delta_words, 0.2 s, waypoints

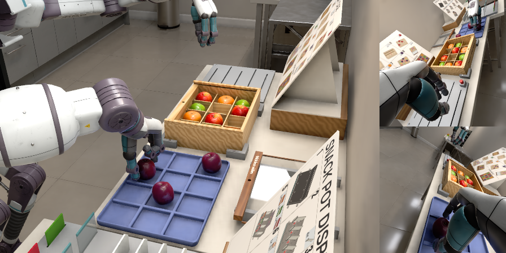R -117 616 877, 0 100 0, 49 0 87, 39, tips 21 17 153, 22 99 154, 9 55 93. L 42 499 1460, 0 100 0, -45 0 89, 16, tips 22 -40 153, 34 -76 155, 9 -76 154. Base. Camera 1459, -1 50 86, 100 1 0

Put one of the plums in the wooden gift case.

R right 0 close 2t501503500i500498500m500500500 L near 1 tipaway 0t500500500i500500500m500499500 B501500500
